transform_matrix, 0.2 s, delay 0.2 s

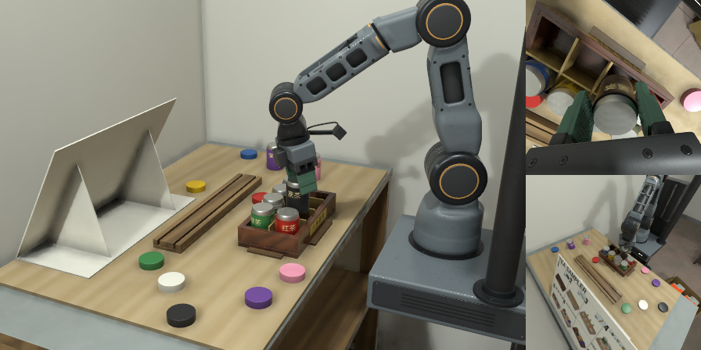R 368 74 938, -15 -15 -98, -71 71 1, 51. Base. Camera -54 1205 1444, 39 -84 -38, -91 -41 0
matrix: -0.692 -0.706 -0.154 0.368 -0.691 0.708 -0.146 0.074 0.212 0.005 -0.977 0.938; gripper: 0.051
base: 0.000 0.000 0.000

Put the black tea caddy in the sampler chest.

matrix: -0.692 -0.706 -0.153 0.368 -0.691 0.708 -0.146 0.074 0.212 0.005 -0.977 0.906; gripper: 0.040
